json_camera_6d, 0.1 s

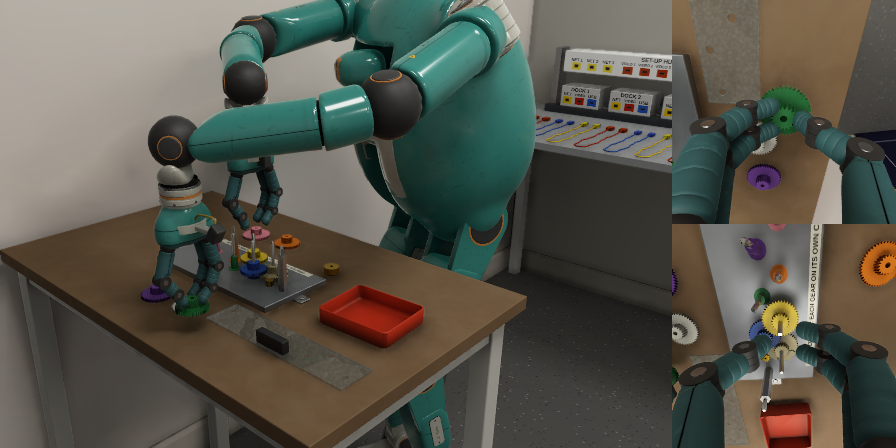R -145 -11 1165, 1 93 36, 67 -28 69, 21, tips 0 -20 145, 12 19 147, -12 18 146. L -217 106 995, 2 93 36, -67 28 -69, 10, tips 0 16 145, 12 -12 146, -12 -10 146. Base. Camera 506, 0 -94 -35
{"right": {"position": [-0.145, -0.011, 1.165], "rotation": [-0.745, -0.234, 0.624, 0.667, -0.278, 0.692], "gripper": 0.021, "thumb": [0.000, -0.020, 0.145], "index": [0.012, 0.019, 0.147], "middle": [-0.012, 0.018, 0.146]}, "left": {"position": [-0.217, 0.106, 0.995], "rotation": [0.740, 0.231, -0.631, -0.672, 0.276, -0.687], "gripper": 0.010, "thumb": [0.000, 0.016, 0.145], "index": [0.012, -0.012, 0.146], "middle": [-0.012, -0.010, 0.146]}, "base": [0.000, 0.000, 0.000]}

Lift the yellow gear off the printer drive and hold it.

{"right": {"position": [-0.147, -0.010, 1.162], "rotation": [-0.744, -0.233, 0.626, 0.668, -0.271, 0.693], "gripper": 0.021, "thumb": [0.000, -0.020, 0.145], "index": [0.012, 0.018, 0.147], "middle": [-0.012, 0.018, 0.146]}, "left": {"position": [-0.221, 0.127, 0.981], "rotation": [0.740, 0.229, -0.632, -0.672, 0.268, -0.690], "gripper": 0.000, "thumb": [0.000, 0.007, 0.141], "index": [0.012, -0.005, 0.143], "middle": [-0.012, -0.003, 0.143]}, "base": [0.000, 0.000, 0.000]}
